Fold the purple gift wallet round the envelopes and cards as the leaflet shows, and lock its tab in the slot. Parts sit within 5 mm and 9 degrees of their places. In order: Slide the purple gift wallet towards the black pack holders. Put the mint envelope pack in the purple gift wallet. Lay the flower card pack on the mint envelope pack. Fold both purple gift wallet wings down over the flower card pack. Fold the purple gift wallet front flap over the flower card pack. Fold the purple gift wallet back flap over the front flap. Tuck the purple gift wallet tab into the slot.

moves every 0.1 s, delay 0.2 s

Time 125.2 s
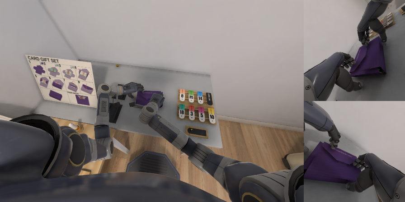C557 R507650347510595530535468588061t515509625i521585625m504584625r488585621l473587609e555626262 L476651364534590527417542464061t515491624i521415625m504415625r488415622l472413609e445628270 E510557

hold
hold
R502493497
R504488495500499500500m499500500 Li500501500
R505491496501497500500m499501500
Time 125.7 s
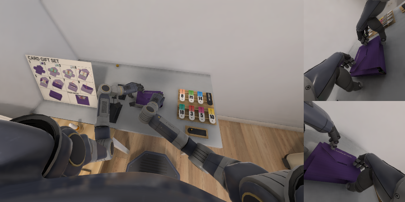C557 R507649347510595530535468588060t515509625i521585625m505584625r488585621l473587609e555626262 L476650364533590528417541464061t515491624i521415626m504415625r488415622l472413609e445628269 E510557

R505496498502495500500
R507497499502491501500m500501500
R509498498503488501500
R510498498504486501500
R511497498505484501500
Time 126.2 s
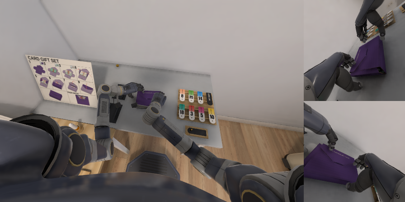C557 R510646346506594533526467591061t515509625i521585625m504584625r488585621l473587609e559628253 L476650364533590528417542464061t515491624i521415626m504415625r488415622l472413609e445628269 E510557

R512497498505484501500 Li500502500
R511497497505485501500
R509498498504487501500
R507498499503490501500
R508499503502491501500 Li501502500
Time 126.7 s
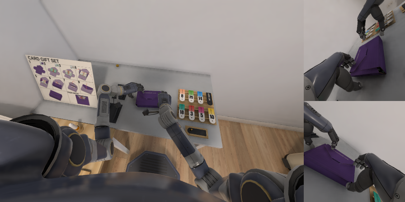C557 R515644345494591541499459591061t515509625i521585625m504585625r488585621l473587609e558630234 L476650364533590528417541464061t515491624i521415626m504415625r488415622l472413609e445628269 E510557

R509501507502490500500
R510502511502489499500 L501498499499501501500
R511502515502489499500 L501496499
R508503518501490499500 L502495499497502502500
R503503520501491498500 L503496498495504504500i500499500
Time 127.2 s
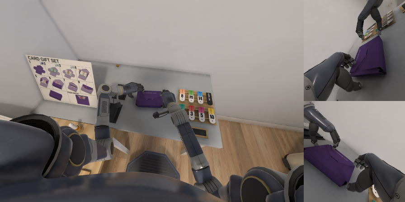C557 R519645349486590542482456588061t515509625i521585625m504585625r488585621l473587609e557630234 L477650364532591526416541464060t515491624i522416626m504415625r488415622l472413609e445628270 E510557

R499504521501492497500 L504497498493505506500i499499500
R498504519500494496500 L504497497492505506500
R499502511 L503497497492504505500
R499500502 L503497497494503504500i500499500
R496499499 L505498498497502502500
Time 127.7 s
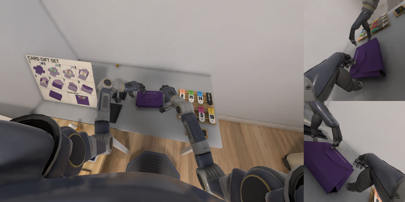C557 R520647360484590541467457584061t515509625i521585625m504585625r488585621l473587609e562629246 L478649362526596513410529466060t515491624i521416626m504415625r488415622l472413609e442626277 E510557

R493499499 L507499498
R492500499 L508500499
R492500499 L509500499
R492499500 L509499499
R493499500 L508499499
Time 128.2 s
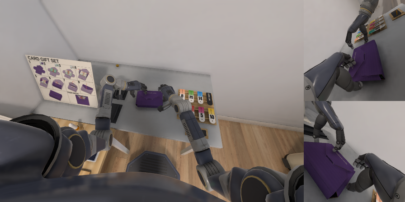C557 R517647360484590541467457584061t515509625i521585625m504585625r488585621l473587609e561629247 L481649362524597508409525467061t515491624i521415626m504416625r488415622l472413609e442625279 E510557

hold
hold
Lt501498500
R499500499t502501499 Lt501497500
Rt503501499
hold
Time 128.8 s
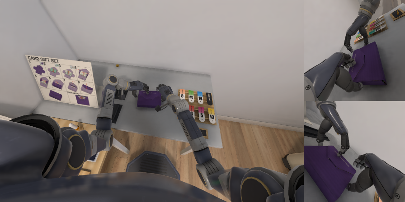C557 R515647360484590541467457584061t513508624i521585625m504585625r488585621l473587609e561629248 L483648362524597508409525467063t514493624i521415626m504416625r488415622l472413609e443625279 E510557

R500499499 Lt501496501
R502499499t504502501 L499499499
R504498498 L497499499
R506497498t503503501 L495498499t502496500
R507496498 L493496499
R509493498t499500500 L491493499t500500499
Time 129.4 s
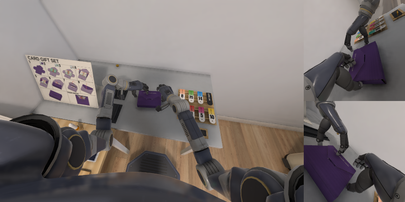C557 R516647360484590541467456584060t517509624i521585625m504585625r488585621l473587609e561629247 L482648362524597508409525467059t515490625i521415626m504416625r488415622l472413609e443625279 E510557

R510492498 L491492498t499502500
R507494498 L494494498
R503498499t499499500
Lt500501500
hold
